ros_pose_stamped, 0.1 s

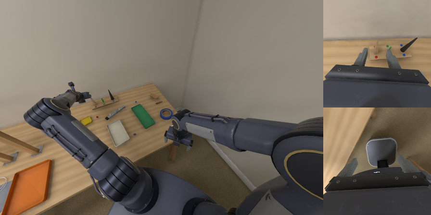R 305 49 192, 0 0 -100, 0 -100 0, 110. L 414 835 179, 57 52 -64, 68 -74 1, 51. Base. Camera 45 33 755, 63 26 -74, 38 -93 0
right_pose: {position: {x: 0.3050, y: 0.0494, z: 0.1916}, orientation: {x: 1.000, y: 0.000, z: -0.001, w: 0.001}}
right_gripper: {position: 0.1100}
left_pose: {position: {x: 0.4140, y: 0.8352, z: 0.1791}, orientation: {x: -0.843, y: -0.330, z: -0.396, w: 0.152}}
left_gripper: {position: 0.0505}
base: {forward: 0.0000, left: 0.0000, turn_left: 0.000}

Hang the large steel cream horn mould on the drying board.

finished: true
